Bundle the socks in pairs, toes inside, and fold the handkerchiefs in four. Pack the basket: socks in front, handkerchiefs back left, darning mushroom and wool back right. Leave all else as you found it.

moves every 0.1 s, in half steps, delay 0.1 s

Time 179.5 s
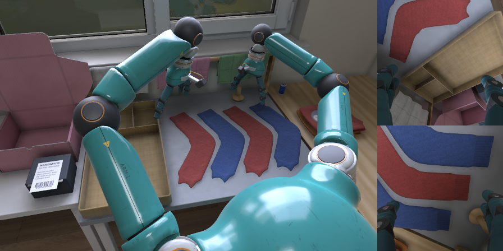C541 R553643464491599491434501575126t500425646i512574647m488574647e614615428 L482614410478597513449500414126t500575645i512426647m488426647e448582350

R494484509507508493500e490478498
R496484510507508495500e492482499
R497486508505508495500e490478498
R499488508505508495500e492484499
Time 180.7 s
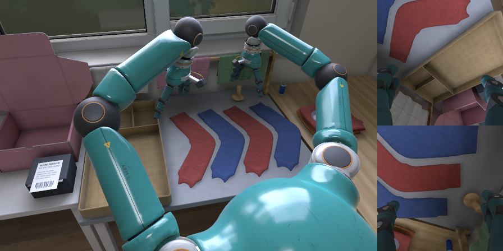C541 R552637468500600500444500583126t500425646i512574647m488574647e609605427 L482614409478597513449500414126t500575645i512426647m488426647e448583349

hold
R498506500t500506500i500494500m500494500 L514508498t500493500i500507500m500507500
R498512502t500512500i500488500m500488500 L529516497498498498500t500488500i500512500m500512500
R497516504i500489500m500489500 L541524495497496495500t500488500i500512500m500512500
R497518504t500510499i500490499m500490499 L548528494497496493500t500490500i500511500m500511500
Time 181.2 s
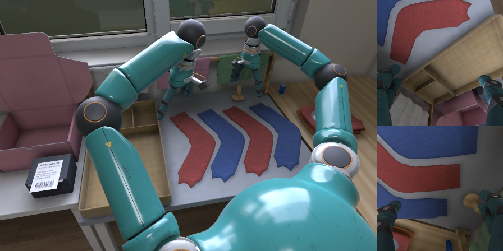C541 R552638469500600500444500583120t500431646i512568647m488568647e609606428 L486616409478597513449500414119t500569646i512433647m488433647e449583351

R495520503t500507500i500489500m500489500 L550530492499496494500t500493500i500511500m500511500
R495520503t500506500i500489500m500489500 L550530492497496493500t500495500i500511500m500511500
R495520503t500505500i500488500m500488500 L550528494497496495500t500495500i500511500m500511500
R495520503t500506500i500489500m500489500 L552528494497496495500t500494500i500511500m500511500
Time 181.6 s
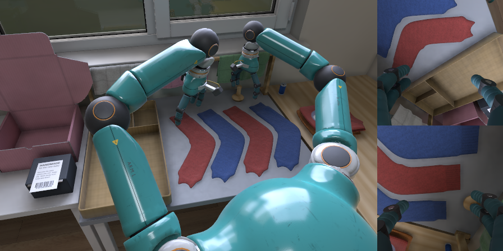C541 R551642469500600500444500583096t500442646i512554647m488554647e609607428 L496623407482598510452500412095t500558646i512446647m488446647e452586354

R495520503t500507500i500489500m500489500 L552530492497496493500t500493500i500511500m500511500
R495518503t500508500i500488500m500488500 L550530492497496493500t500492500i500511500m500511500
R495518503t500509500i500488500m500488500 L550530492499496494500t500491500i500512500m500512500
R495520503t500509500i500489500m500489500 L552528494499496494500t500491500i500511500m500511500
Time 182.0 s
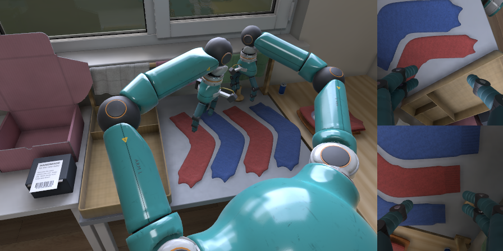C541 R550646470500600500444500583075t500449646i512541647m488541647e609609428 L507629406486599507455500411075t500551646i512459647m488459647e457588358

R495520503t500509500i500495500m500495500e500500500 L552528494497496495500t500491500i500505500m500505500
R495520503t500509500i500496500m500496500 L550530494497496495500t500491500i500504500m500504500
R498518502t500511500 L550530494497496493500t500489500
R495520503t500503499i500495499m500495499 L550530492497496493500t500497499i500505499m500505499
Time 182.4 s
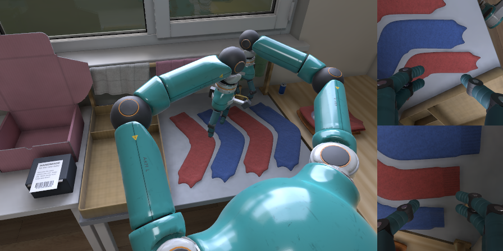C541 R549651471500600500444500583056t500460646i512532647m488532647e609610429 L519635404489599505457500410056t500540646i512468647m488468647e463591362

R495518503t500513497i500488497m500488497 L552528492499496494500t500487497i500512497m500512497
R495518503t500503500i500498500m500498500 L552528492499496494500t500497499i500502499m500502499
R497520504t500512498i500494499m500494499 L550528494497496493500t500488498i500506499m500506499
R497520504t500498501i500506501m500506501 L550530494497496495500t500502501i500494501m500494501
